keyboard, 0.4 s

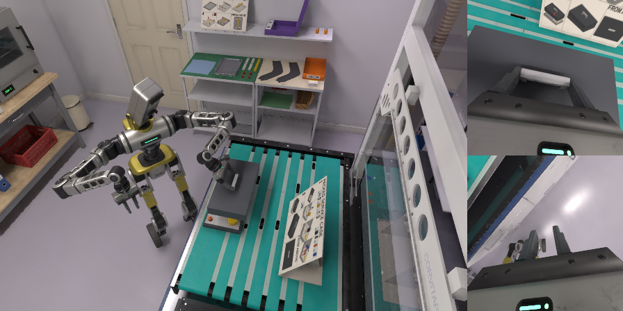R -528 1188 823, 14 97 -22, -74 -4 -68, 31. L -41 1203 990, 69 70 -17, -25 1 -97, 90. Base. Camera 1370, -3 71 70, 100 4 0

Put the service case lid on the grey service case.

L> a30 f2 s18 x12
